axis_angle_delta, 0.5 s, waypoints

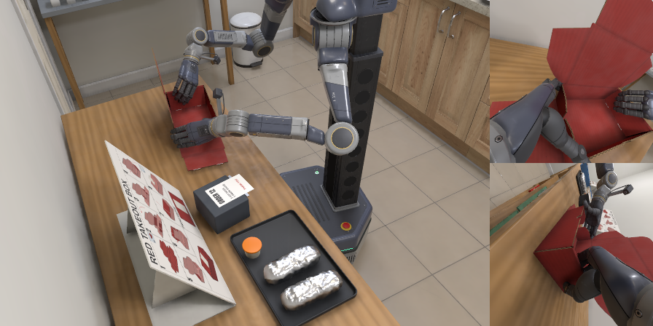R 526 -102 36, 58 14 -80, -7 99 12, 22, tips 15 30 123, 21 69 126, 4 66 125, -12 64 122, -28 64 109. L 501 107 55, -2 -84 -54, -99 -4 10, 96, tips 18 37 106, 20 -130 107, 4 -130 108, -13 -131 104, -31 -125 83. Base. Camera 558 1266 916, -13 -73 -67, -97 24 -6

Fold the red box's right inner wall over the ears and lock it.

right position: 0.0 0.3 -1.4; rotation: -0.57 0.73 -0.38 11.5; gripper: 0.8; thumb: 0.4 0.8 -0.2; index: 0.0 -0.2 0.0; middle: 0.0 0.0 0.0; ring: 0.0 0.0 0.0; little: 0.0 0.0 0.0
left position: -0.1 -0.2 -0.8; rotation: 0.15 -0.97 -0.21 2.5; thumb: -1.8 -0.7 0.3; index: 0.2 0.3 0.3; middle: 0.0 0.0 0.0; ring: 0.0 0.0 0.0; little: 0.0 0.0 0.0
base: 0.0 0.0 0.0
